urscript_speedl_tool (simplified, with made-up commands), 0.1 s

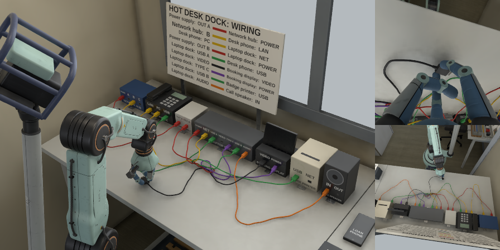R -223 1147 1284, -6 99 11, -52 -13 85, 25, tips 0 28 102, 15 5 148, -16 6 149. Base. Camera 1179, -4 58 81, 100 7 0

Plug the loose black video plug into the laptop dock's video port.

speedl(in_tool([-0.039, 0.002, 0.002, 0.01, -0.07, 0.57]), a=5)
rq_move(237)
set_thumb([0.000, 0.000, 0.000])
set_index([0.000, 0.000, 0.000])
set_middle([0.000, 0.000, 0.000])
set_base([0.000, 0.000, 0.00])
